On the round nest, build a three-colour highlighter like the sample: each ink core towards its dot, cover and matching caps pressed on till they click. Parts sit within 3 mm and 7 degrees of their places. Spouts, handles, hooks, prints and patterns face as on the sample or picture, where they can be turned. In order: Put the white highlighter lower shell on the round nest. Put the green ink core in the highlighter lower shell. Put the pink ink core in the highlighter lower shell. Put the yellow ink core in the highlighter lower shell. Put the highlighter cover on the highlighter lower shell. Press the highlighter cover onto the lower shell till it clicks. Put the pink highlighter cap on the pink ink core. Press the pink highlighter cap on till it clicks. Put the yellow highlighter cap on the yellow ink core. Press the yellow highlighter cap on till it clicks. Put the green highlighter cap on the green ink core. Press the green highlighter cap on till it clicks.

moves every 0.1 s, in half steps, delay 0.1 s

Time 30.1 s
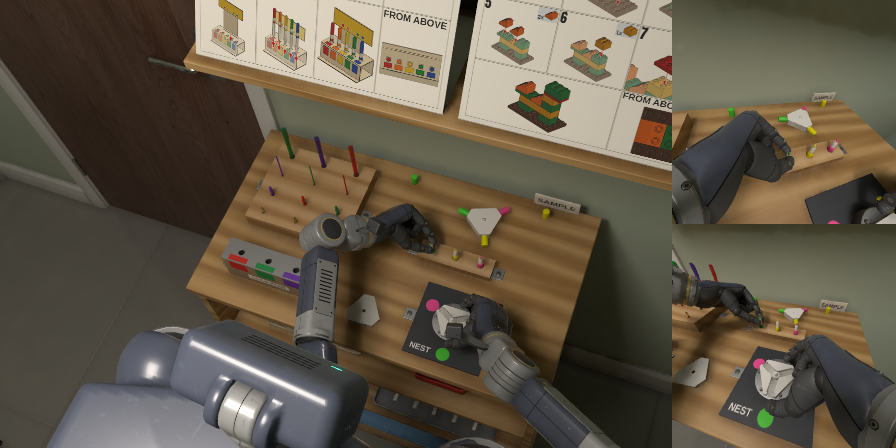C559 R504851400447582524541500591045t515506625i515588626m506544574r490541566l478539560e569796303 L493851443565571473461500408000t515464624i517446625m506456569r490460561l479460555e443825356

R500486500 L497484499
R501472502 L499470498i501511496m500500497r500499497l500500498
R512456505 L501464493508506503500
R530446507 L502464486516512506500m500499497l500499499
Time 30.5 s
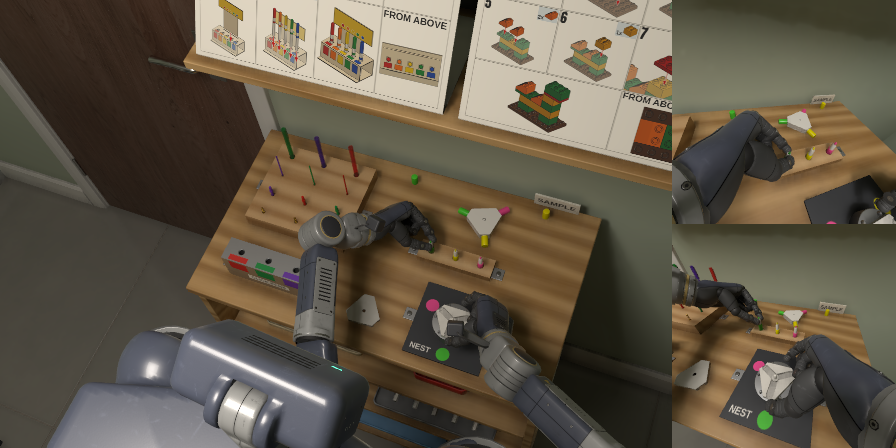C559 R505848400447582524541500591045t515506625i515588626m506544574r490541566l478539560e570794304 L493848443565571473461500408000t515464624i517446626m506456566r490460558l479460553e443824357

R557452508500498500500e533406504 L502470477522516509500
R580466508e531386500 L503476470526520512500r499499499l500499499
R592480506500498500500 L503482465528522511500
R591488505500498500500 L503484465528522511500
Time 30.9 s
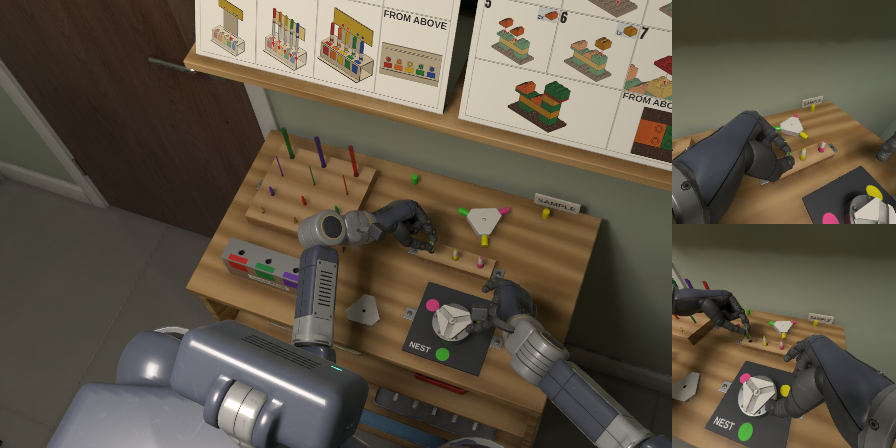C559 R517839402447582523540500592045t515506625i515588626m506544574r490541566l478539560e577775304 L493842439557579478451511414000t515464624i516446626m506455563r490459557l479459552e442826354

R582488504500498500500 L502488463528522511500r500498499l500499500
R566486503 L502490463528522511500
R544486503 L502492463528522511500
R523490502 L502492463528522513500
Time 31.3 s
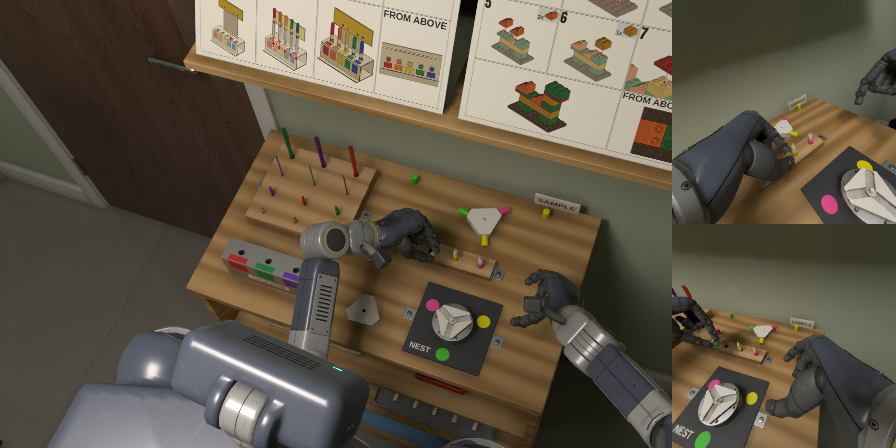C559 R535836403447582522539500592045t515506625i515588626m506544574r490541566l478539560e577751308 L494840431547588487436524427000t515464624i516446626m506455563r490457556l478458551e436829350

R509494500499498498500 L503494461528522513500
L503496461528522511500
L503498461528522511500
L503500461529522510500
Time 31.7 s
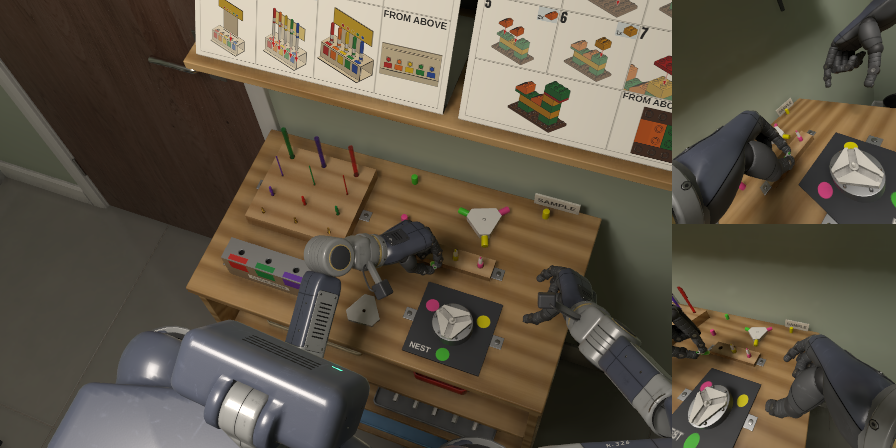C559 R539835404447582522538500592045t515506625i515588626m506544574r490541566l478539560e576744312 L495839424537593500422531445000t515464624i516446626m506455563r490457556l478458551e430832346

L501500462528520511500
L501502462528522511500
L503502461528522511500
L503504461528522511500
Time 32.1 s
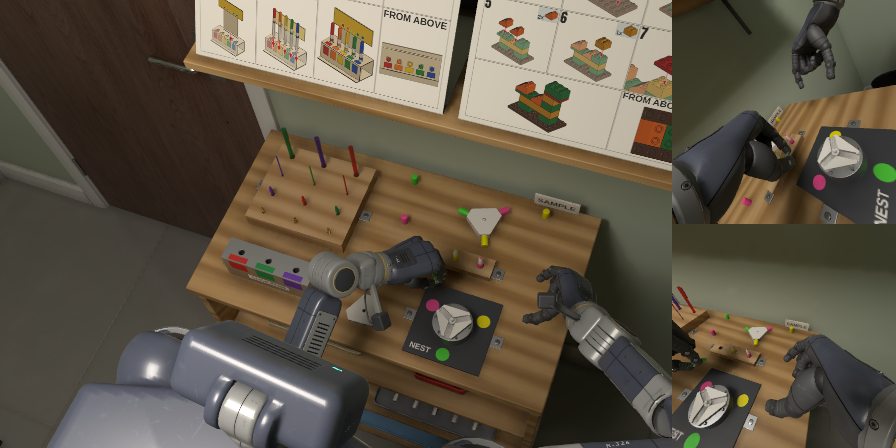C559 R538835404447582522538500592045t515506625i515588626m506544574r490541566l478539560e576744312 L496839416530594515412533466000t515464624i516446626m506455563r490457556l478458551e421834343

L501504462528522511500
L501506462528522511500
L502508463528520513500
L501510462528520513500
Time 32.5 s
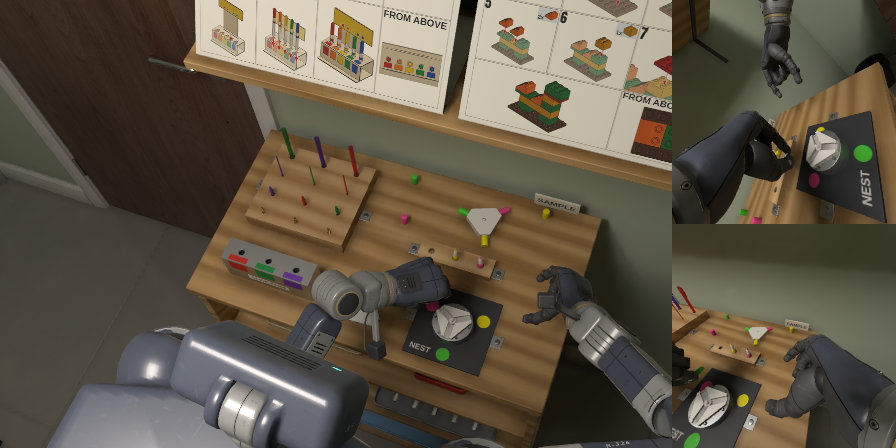C559 R538835404447582522538500592045t515506625i515588626m506544574r490541566l478539560e576744312 L496840408525592530406530488000t515464624i516446626m506455563r490457556l478458551e413835341

L501510462528522511500
L500512464528522511500
L500512464528522511500
L500514464528522511500
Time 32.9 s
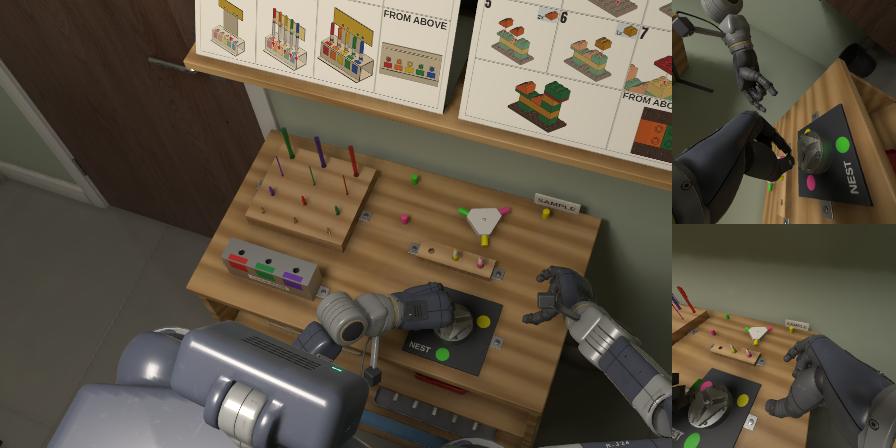C559 R538835404447582522538500592045t515506625i515588626m506544574r490541566l478539560e576744312 L497842401523586546403522509000t515464624i516446626m506455563r490457556l478458551e405836340

L501518466528522511500
L500522469528520511500
L498522474525518510500
L498520479522516509500
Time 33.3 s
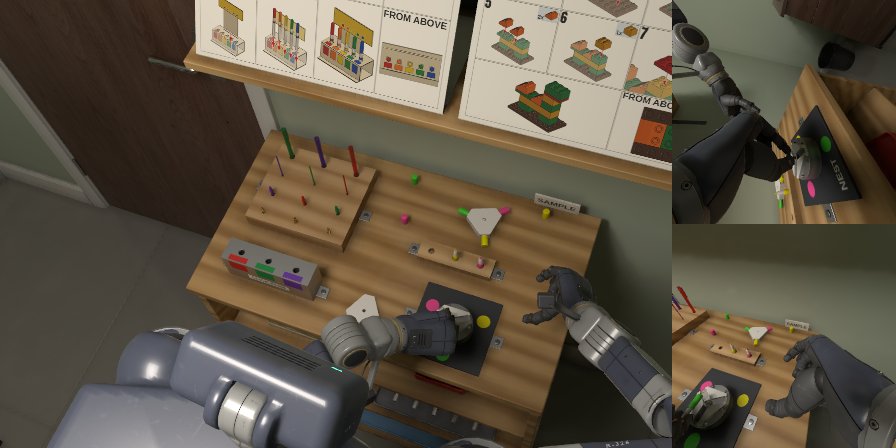C559 R538835404447582522538500592045t515506625i515588626m506544574r490541566l478539560e576744312 L498846394525576560404509528000t515464624i516446626m506455563r490457556l478458551e397835341

L497514486516512506500
L498508492508508503500
L498504496
L499500498501500502500
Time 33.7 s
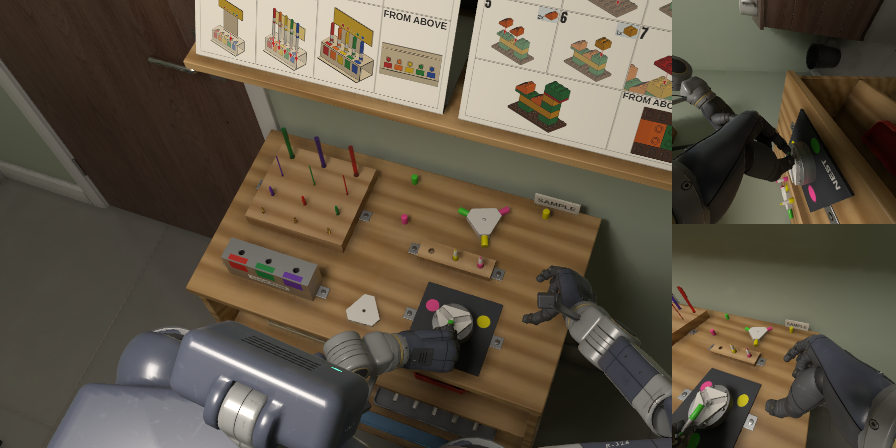C559 R538835404447582522538500592045t515506625i515588626m506544574r490541566l478539560e576744312 L498849391527570566407500537000t515464624i516446626m506455563r490457556l478458551e393835342

hold
hold
L495502498503500496500
L495506498505502496500
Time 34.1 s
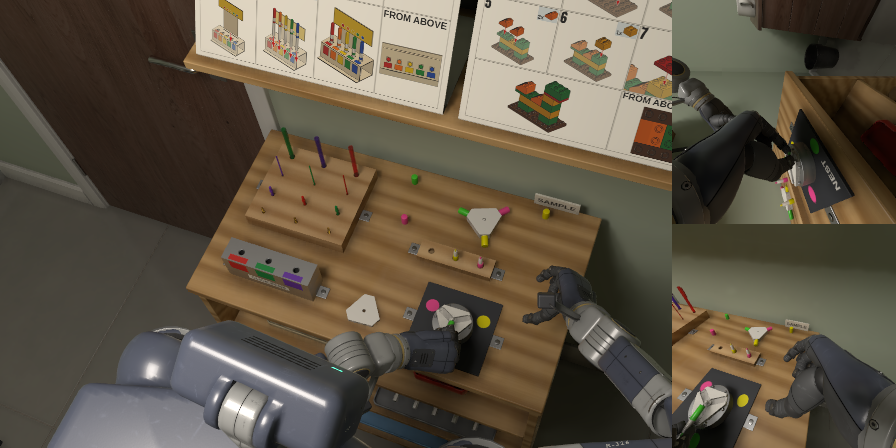C559 R538835404447582522538500592045t515506625i515588626m506544574r490541566l478539560e576744312 L498849391526570566407499537000t515464624i516446626m506455563r490457556l478458551e393835342

L497510499
L497510499502500499500
L497508499
L497506499
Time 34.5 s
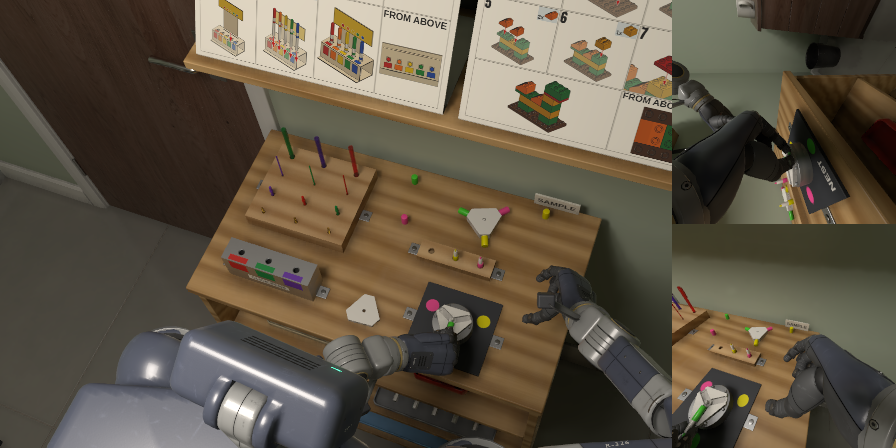C559 R538835404447582522538500592045t515506625i515588626m506544574r490541566l478539560e576744312 L498851391528568568408500538000t515464624i516446626m506455563r490457556l478458551e391834342

hold
Lt501492498i501508497
Lt500497499i500503499
Lt500501500i500499500
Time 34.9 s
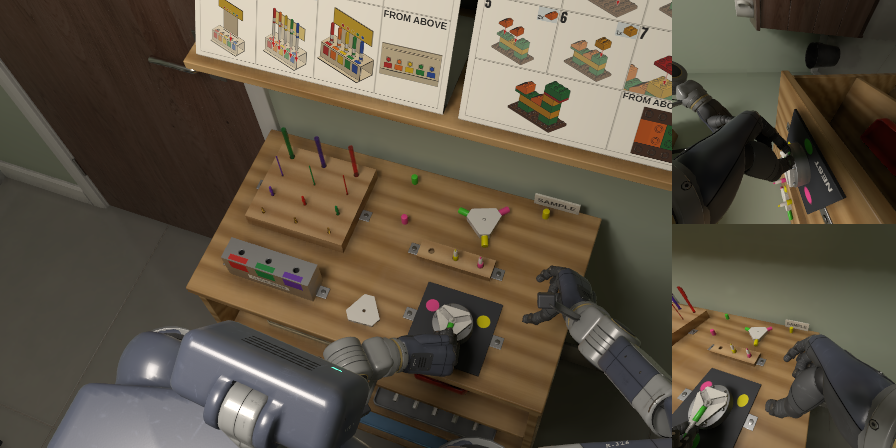C559 R538835404447582522538500592045t515506625i515588626m506544574r490541566l478539560e576744312 L498852391528568568407500538000t515464624i516446626m506455563r490457556l478458551e390834342

Lt500502500i500498500
Lt500503500i499497500
Lt500504500i499496500
Lt500505500i499492500m500502503r500502504l501502503
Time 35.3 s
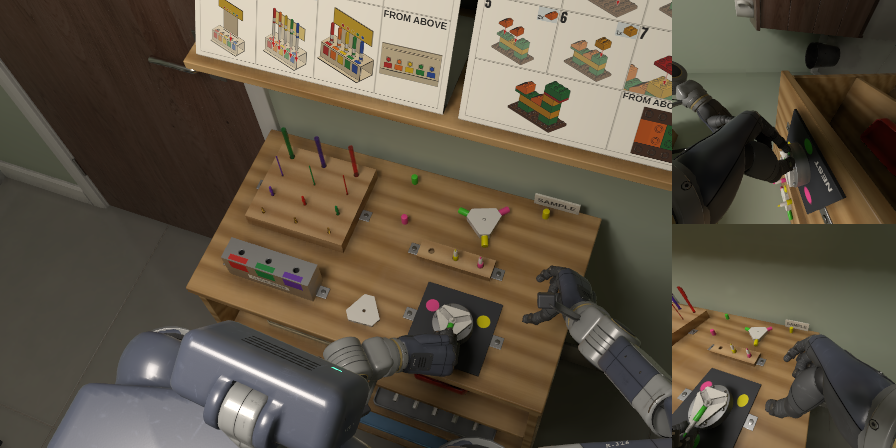C559 R538835404447582522538500592045t515506625i515588626m506544574r490541566l478539560e576744312 L498852391528568568407500538002t515467624i516444626m506455563r490457556l478458551e390834342

Lt500502500m500503505r500501504l500501503
Lm500500506r500502507l501502505
Li500499500m500500504l500501503
Lr500500504l500500502
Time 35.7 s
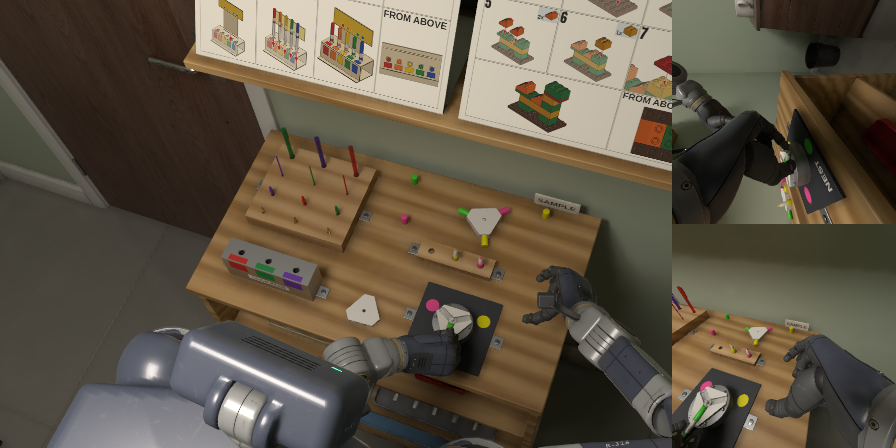C559 R538835404447582522538500592045t515506625i515588626m506544574r490541566l478539560e576744312 L498852391528568568407500538008t515470624i515437626m506457568r490459560l478460554e390834342

Lm500500502r500500502l500500502
Lm500500502r500500502
Lm500500502
Lm500500502r500500502l500500501
L498496496m500500502
L496488493m500500502l501500501
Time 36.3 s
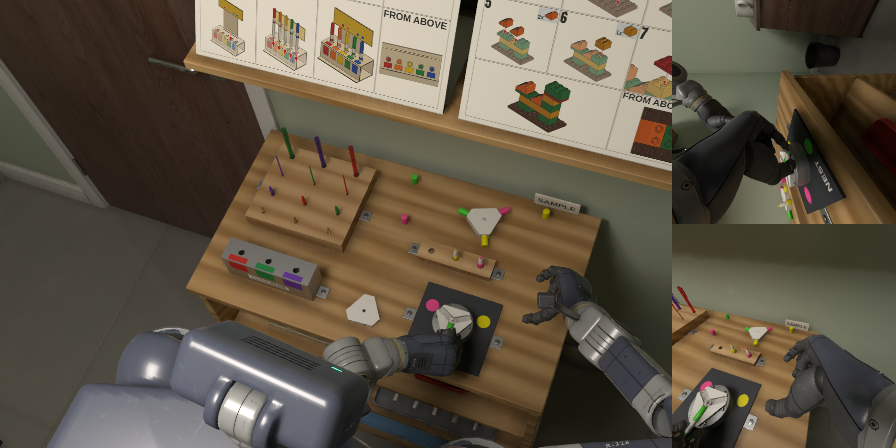C559 R538835404447582522538500592045t515506625i515588626m506544574r490541566l478539560e576744312 L498852391528568568407500538008t515470624i515437626m507457571r490459565l478460558e390834342

L496476493t500502500i499497500m500500502
L502458504500494500500m500499502
L511444519498488501500i500498500l500501501
L528448544498484501500
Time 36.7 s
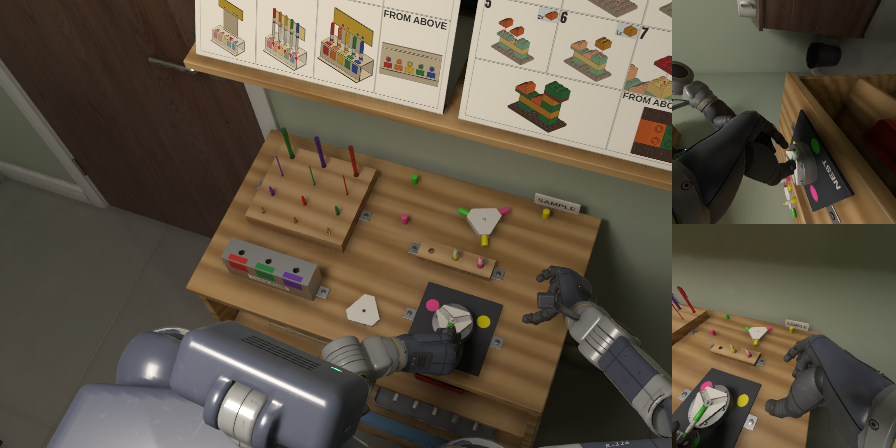C559 R538835404447582522538500592045t515506625i515588626m506544574r490541566l478539560e576744312 L498847391527568568407500536010t515471624i515435626m507457574r490459566l479460559e392835342

L541462567498482501500
L546478580498480501500e614494491
L546490585500480500500e608486494
L544502581499480498500
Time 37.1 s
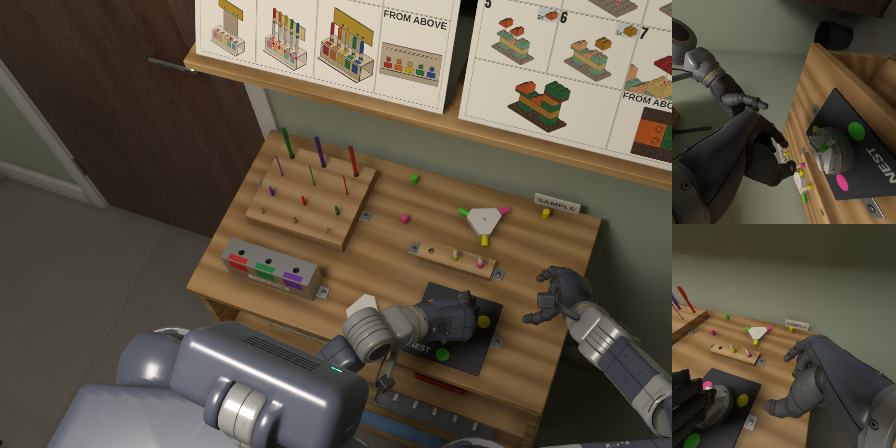C559 R538835404447582522538500592045t515506625i515588626m506544574r490541566l478539560e576744312 L506839405517569570403500523012t515472624i515434626m507456575r490459566l479461560e414835340

L538510582499480498500
L532518571500482500500
L524522557500486500500
L514520538500490500500
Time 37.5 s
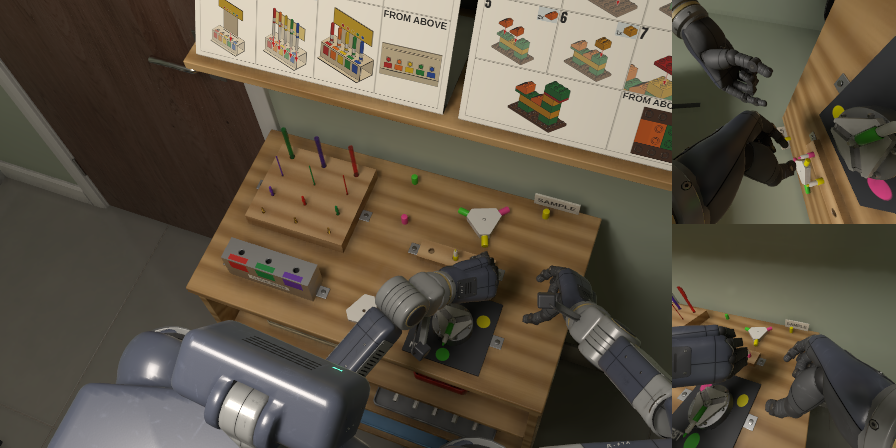C559 R538835404447582522538500592045t515506625i515588626m506544574r490541566l478539560e576744312 L514841422506570571400500509012t515472624i515434626m507456575r490459566l479461560e432831342

L506514522
L500506509
hold
hold
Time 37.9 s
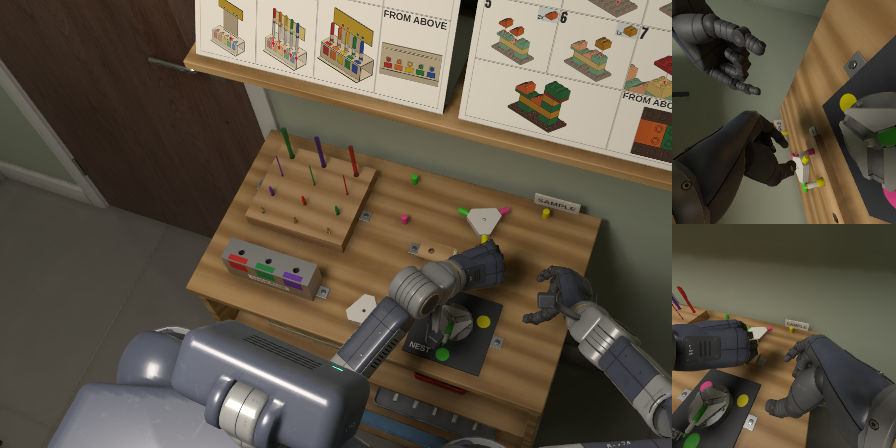C559 R538835404447582522538500592045t515506625i515588626m506544574r490541566l478539560e576744312 L517844428503571571400500505012t515472624i515434626m507456575r490459566l479461560e437829344

hold
L499510503499498498500
L499520507
L499524512
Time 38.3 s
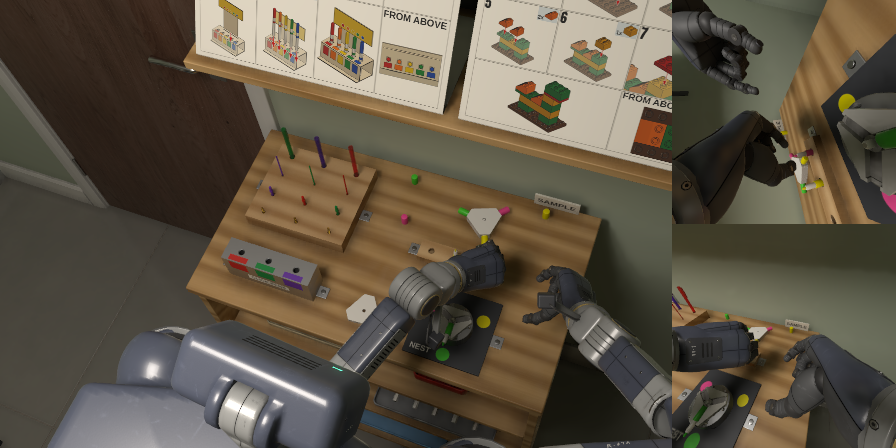C559 R538835404447582522538500592045t515506625i515588626m506544574r490541566l478539560e576744312 L517846428503571571400500504012t515472624i515434626m507456575r490459566l479461560e436829344

L499524512
L498520510
L497514508
L497508504
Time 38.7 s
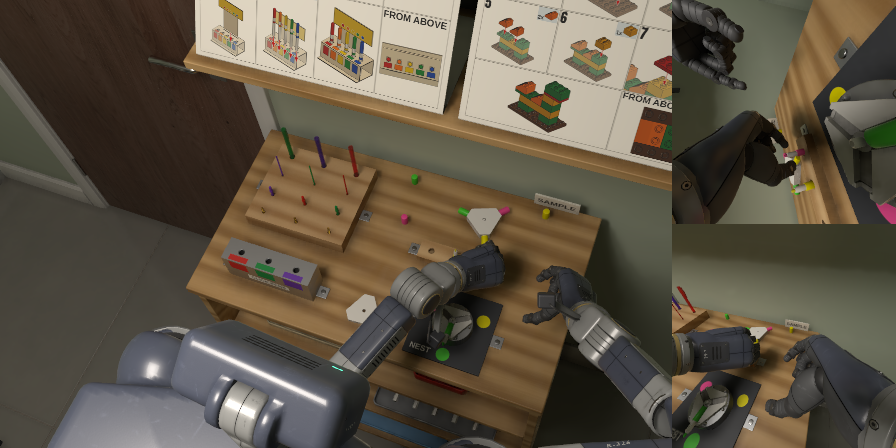C559 R538835404447582522538500592045t515506625i515588626m506544574r490541566l478539560e576744312 L517851431503571571400500504012t515472624i515434626m507456575r490459566l479461560e436829345

hold
hold
Lt500495500i500505500
Li500506500
Lt500495500i500506500
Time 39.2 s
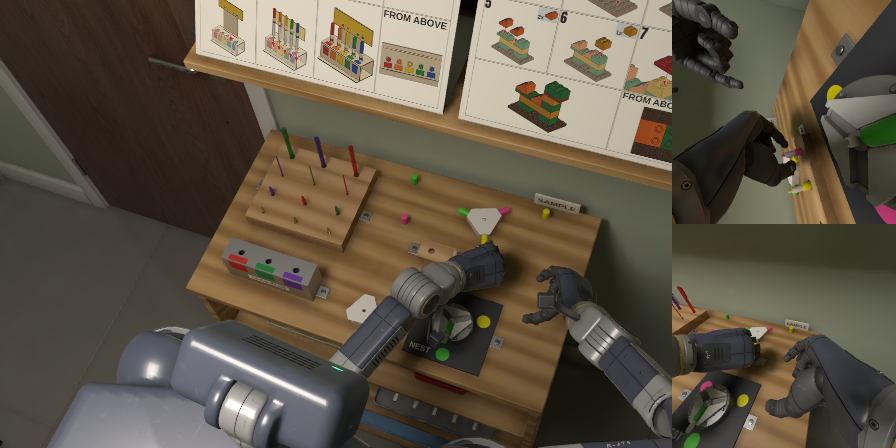C559 R538835404447582522538500592045t515506625i515588626m506544574r490541566l478539560e576744312 L517851431503571571400500504011t515471624i515435626m507456575r490459566l479461560e436829345

Lt500496500i501506500
Lt500496500i501506500
Lt500496500i501506500
Lt500496500i501506499
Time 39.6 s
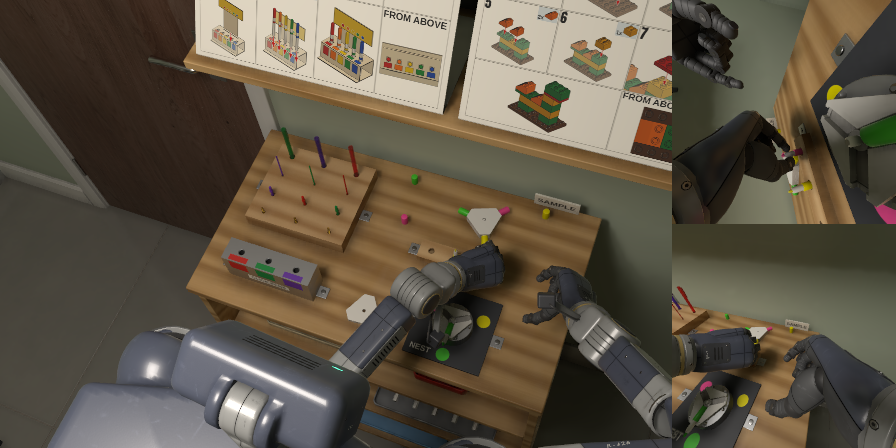C559 R538835404447582522538500592045t515506625i515588626m506544574r490541566l478539560e576744312 L517851431503571571400500504001t515465624i516443626m507456575r490459566l479461560e436829345

Lt500498499i500504498
Lt501494498i501507497m500500498r500500498l500499499
Lt501489496i501511496m500500497r500500497l501500497
Lt501488496i502511496m500500497
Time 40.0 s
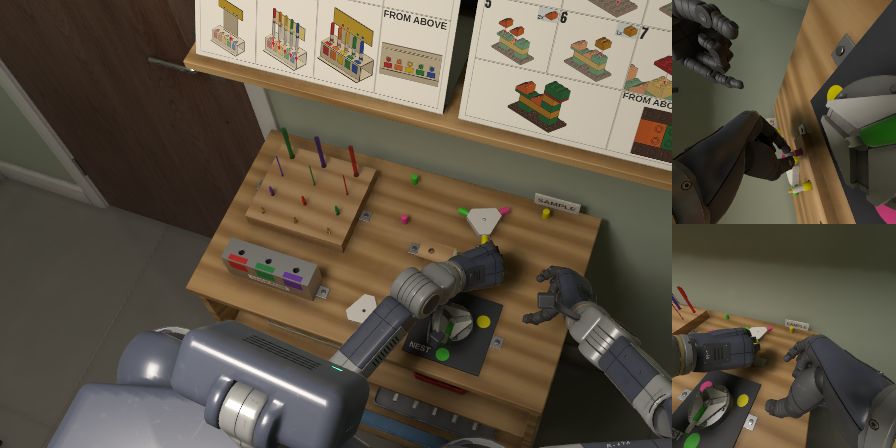C559 R538835404447582522538500592045t515506625i515588626m506544574r490541566l478539560e576744312 L517851431503571571400500504000t515465624i516445625m507456574r490459566l479461560e436829345

Li502511496m500500497r500500497l501499497
Lm500500497r500500497l501499497
Li502511496m500500497
L497498499m500500497r500500497l500500498
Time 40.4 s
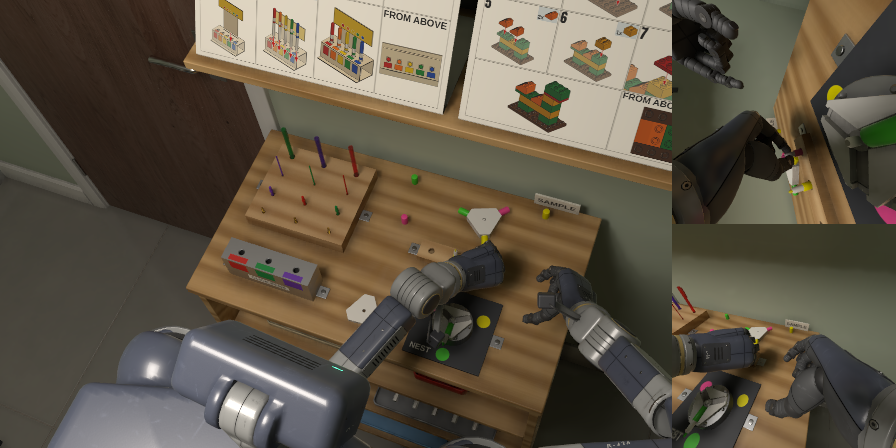C559 R538835404447582522538500592045t515506625i515588626m506544574r490541566l478539560e576744312 L517851431503571571400501504000t515463624i516446625m507456570r490459562l479460556e436829345

L497496499
L497484499m500500497r500500497l500500498
L497470499
L495462498492496497500m500500497r500499497l500499498e521490498
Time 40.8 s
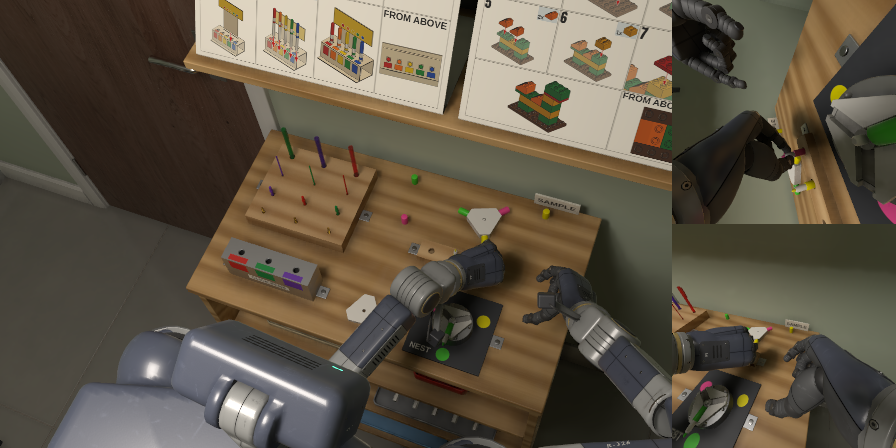C559 R538835404447582522538500592045t515506625i515588626m506544574r490541566l478539560e576744312 L517849431503571571400501504000t515463624i517446625m507456566r490460559l479460553e436829345

L491464495481494494500
L489468492471490490500t502489497m500499498
L484474490466488490500
L481480489466488490500m500499498r499499499l500499499
